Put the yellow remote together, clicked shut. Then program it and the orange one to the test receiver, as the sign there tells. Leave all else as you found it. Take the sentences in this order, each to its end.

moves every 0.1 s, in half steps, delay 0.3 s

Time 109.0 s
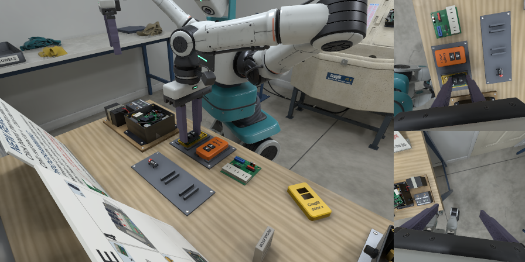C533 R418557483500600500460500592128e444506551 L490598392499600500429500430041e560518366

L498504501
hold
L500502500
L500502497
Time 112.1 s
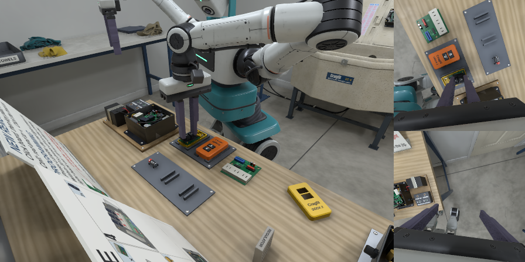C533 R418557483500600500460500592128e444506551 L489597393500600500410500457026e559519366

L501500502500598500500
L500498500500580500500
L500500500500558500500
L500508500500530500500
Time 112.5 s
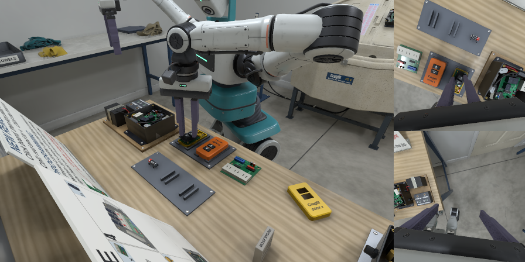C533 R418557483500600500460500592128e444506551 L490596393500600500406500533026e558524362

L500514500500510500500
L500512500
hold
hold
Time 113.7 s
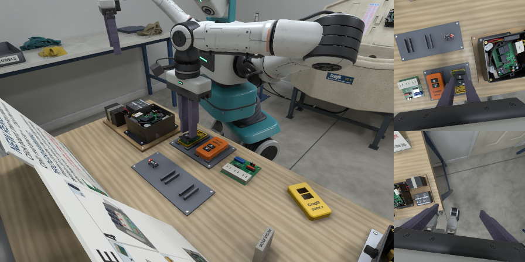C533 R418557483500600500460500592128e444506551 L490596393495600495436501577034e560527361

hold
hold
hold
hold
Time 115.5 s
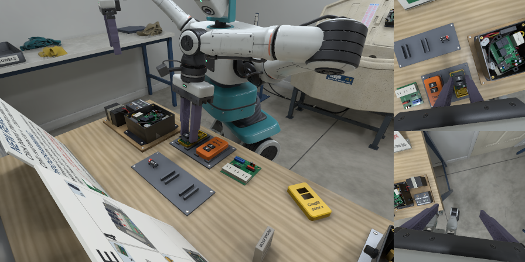C533 R418557483500600500460500592128e444506551 L490600393490599491440502580035e560528361

L500494500502496496500
L502494499509488491500
L503494500513482488500
L503496500512482489500
L503498500509486491500
hold
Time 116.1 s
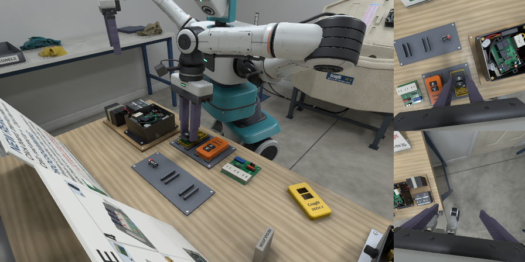C533 R418557483500600500460500592128e444506551 L490598393495600495436501577035e559527361

hold
L500504500
L499506498501498502500
L499506498
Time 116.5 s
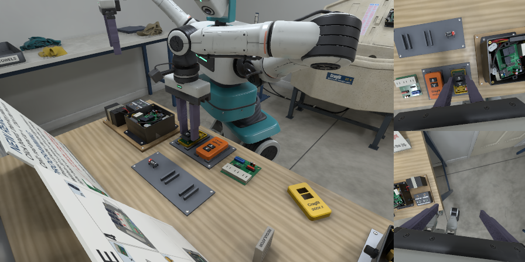C533 R418557483500600500460500592128e444506551 L490598393500600500430500571035e558526361

L498504501500500500500
L500502500
L500502497
hold
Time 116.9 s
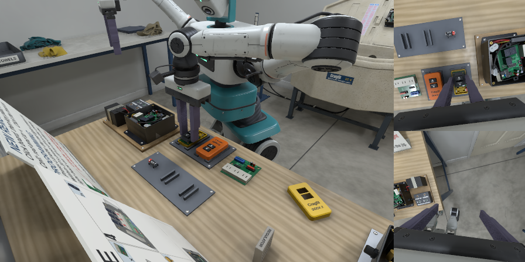C533 R418557483500600500460500592128e444506551 L490599393500600500429499570035e558527361

L503500500
hold
L502500503
L500502503
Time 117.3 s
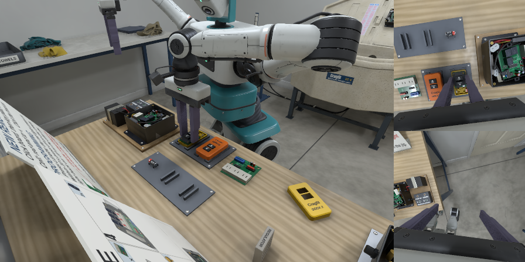C533 R418557483500600500460500592128e444506551 L490600393500600500429500571035e558527361

L498504501
L500504500
hold
hold
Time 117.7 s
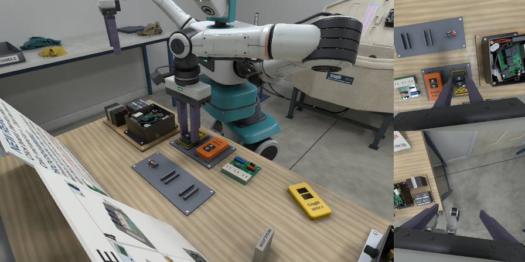C533 R418557483500600500460500592128e444506551 L490599393500600500429500571035e558527361

hold
L500500500500500500510
L500500500500500500506
hold
hold
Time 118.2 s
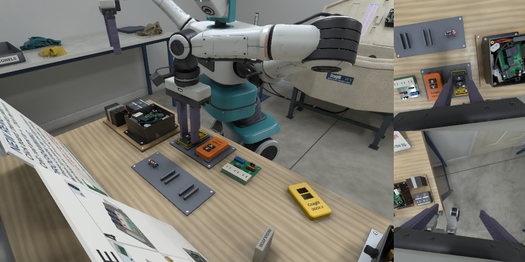C533 R418557483500600500460500592128e444506551 L490600393500600500429500571035e558527361

hold
hold
L500496500
L500492500
L499490498
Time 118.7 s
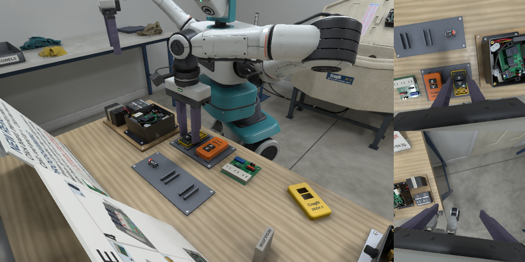C533 R418557483500600500460500592128e444506551 L490600393500600500429500571041e558527361

L498494497
L496498498
hold
hold
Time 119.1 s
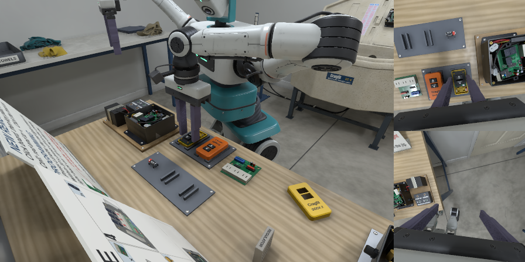C533 R418557483500600500460500592128e444506551 L490598393500600500429500571041e558527361

L502500499500500500485
hold
L500500500
hold
hold
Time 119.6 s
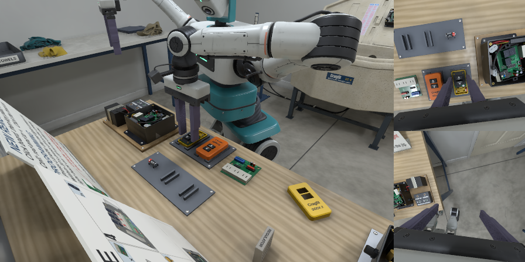C533 R418557483500600500460500592128e444506551 L490598393500600500429500571041e558526361

hold
L500504500
L500508500
L500512500
L500512500
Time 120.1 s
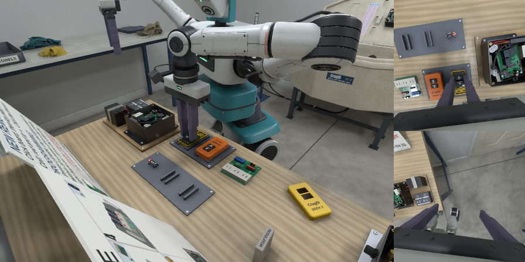C533 R418557483500600500460500592128e444506551 L490598393500600500429500571026e558526361

L500514500
L500516500
L500518500
hold
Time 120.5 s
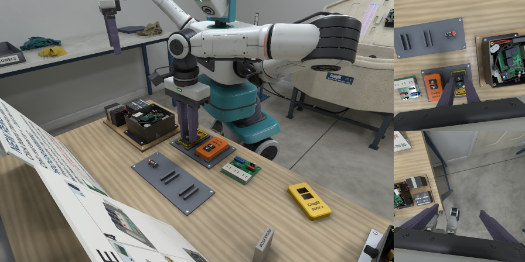C533 R418557483500600500460500592128e444506551 L490600393500600500429500571026e558527361

hold
L500498500e500508497
L499482498500500500514
L495476493
L488480487
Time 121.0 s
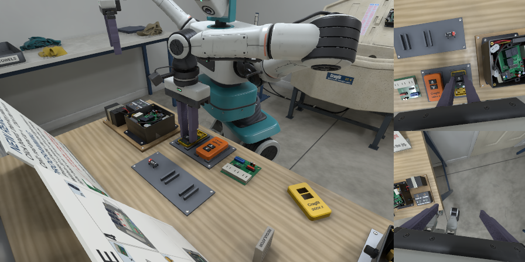C533 R418557483500600500460500592128e444506551 L490600393500600500429500571026e557527361

L472488471
L456490455502498499500
L444492442
L437498432498498501500
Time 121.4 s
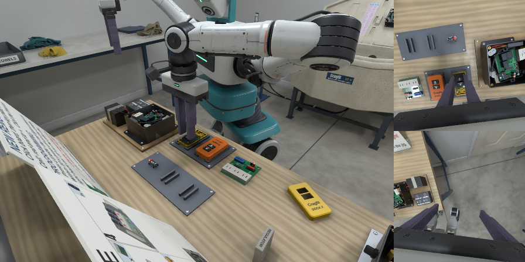C533 R418557483500600500460500592128e444506551 L486595389500600500429500571040e556526361

L438500434498498501500
L444502442
L457502457
L473500473498498501500
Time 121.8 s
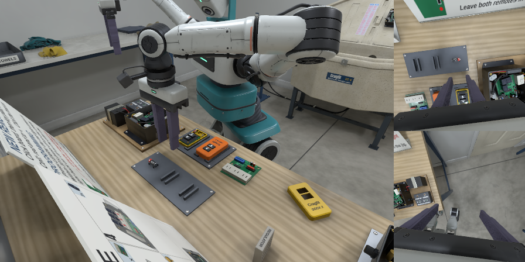C533 R418557483500600500460500592128e444506551 L473595375501600501428500569040e547523362

L488500487
hold
L500500500
hold
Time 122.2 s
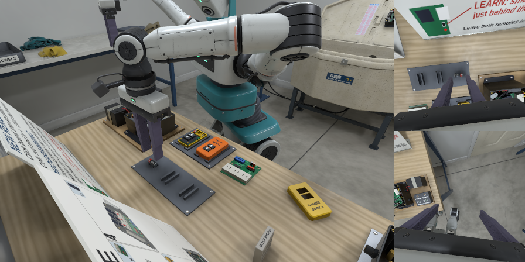C533 R418557483500600500460500592128e444506551 L467595369501600501427500569040e541522363

hold
L502508499
L503516500
L503524500
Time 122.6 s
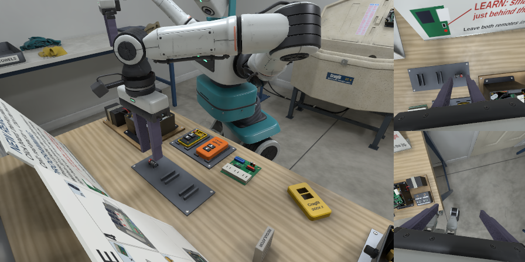C533 R418557483500600500460500592128e444506551 L467595369500600500427500569040e541522363

L502526499
L502522499
L500514500
L500506500
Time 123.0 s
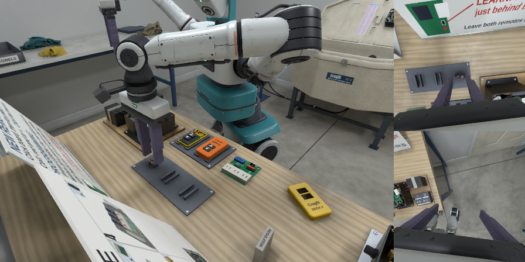C533 R418557483500600500460500592128e444506551 L467599369500600500427500569040e541523362

hold
L500500500500502500484
hold
hold
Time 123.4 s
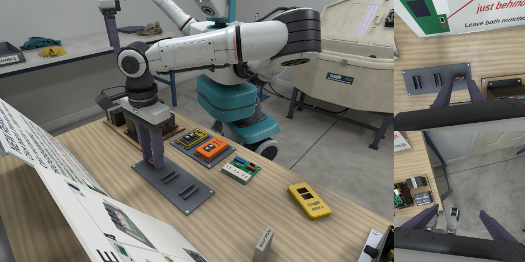C533 R418557483500600500460500592128e444506551 L467601369500600500427500569040e541524362

hold
hold
hold
hold
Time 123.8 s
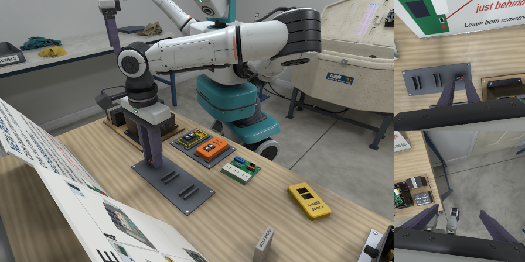C533 R418557483500600500460500592128e444506551 L467601369500600500428500569027e541524362

hold
L500492500
L504480502
L511470512
L523468525e520496500
L544476547498500497500e532498500
L562486566497500495500
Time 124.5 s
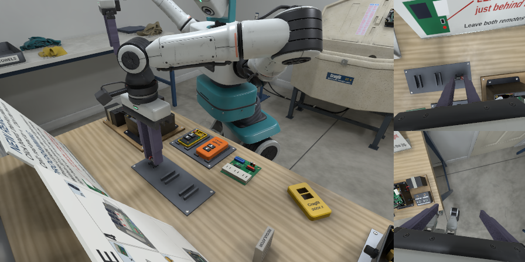C533 R418557483500600500460500592128e444506551 L468597370500600500428500569027e543523362

L574496580497502495500
L582502587495502493500
L579506584495502493500
L571508575498502494500
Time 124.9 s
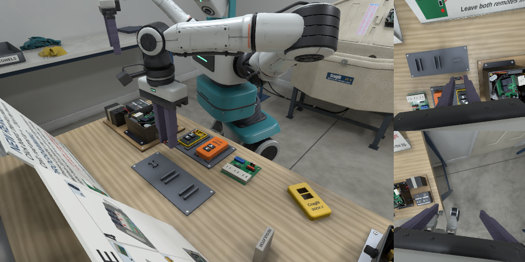C533 R418557483500600500460500592128e444506551 L481594383502600497429503570027e551522363

L551510554
L532510534500500497500
L514510517
L503510505
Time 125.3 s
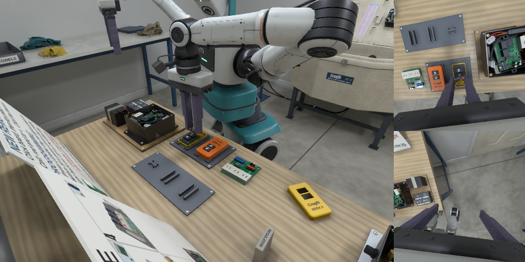C533 R418557483500600500460500592128e444506551 L496595399505600494430508571027e557521364

L500508500502500499500
hold
L498500501
hold
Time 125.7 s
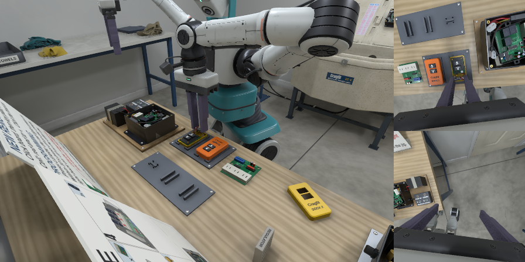C533 R418557483500600500460500592128e444506551 L498597401506600494430509571027e556520364

L500500500
L502504499
L503508498
L502508499
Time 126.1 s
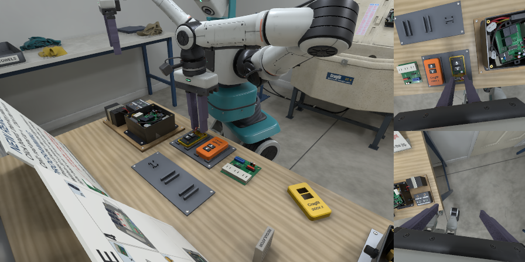C533 R418557483500600500460500592128e444506551 L498597401506600494430508571027e556520364

L499508498
L497504502
L496502505
L497502502503500505500
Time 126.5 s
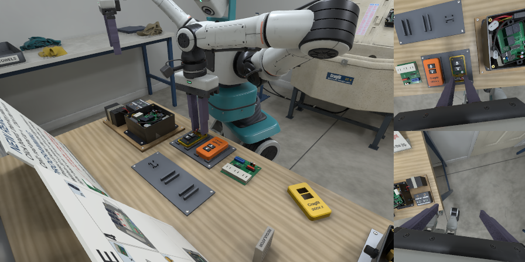C533 R418557483500600500460500592128e444506551 L498599401506600494430508571027e556521364

L498502501509500509500
L500502500509500509500
L500500500507500507500
L500500500
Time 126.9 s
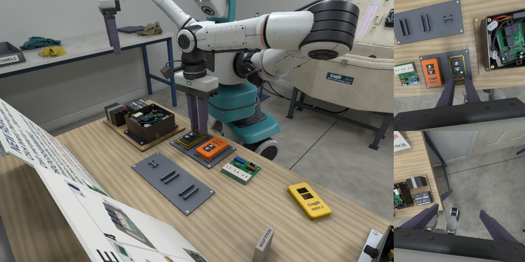C533 R418557483500600500460500592128e444506551 L498600401504600496429506571027e556522363

hold
hold
hold
L500500500500500500510
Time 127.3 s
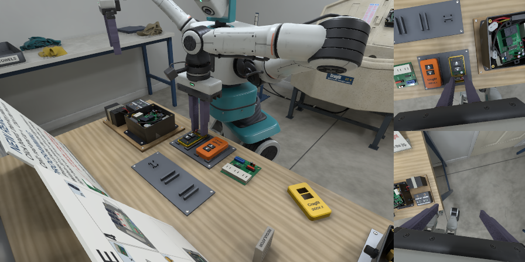C533 R418557483500600500460500592128e444506551 L498600401500600500429500571027e561528361

L500500500500500500506
hold
hold
hold
hold
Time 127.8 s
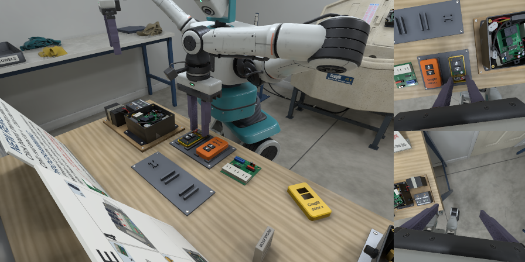C533 R418557483500600500460500592128e444506551 L498600401500600500429500571037e561528361

L500498500
L500490500
L500484500
L499488498
hold
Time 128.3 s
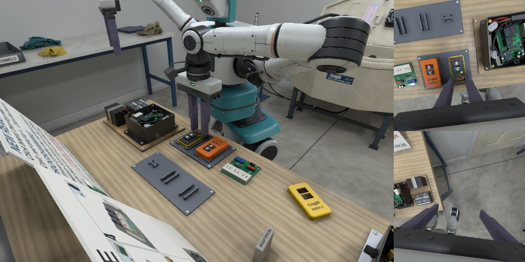C533 R418557483500600500460500592128e444506551 L498599401500600500429500571033e561527361

L499500498
L499500498500500500481
hold
hold
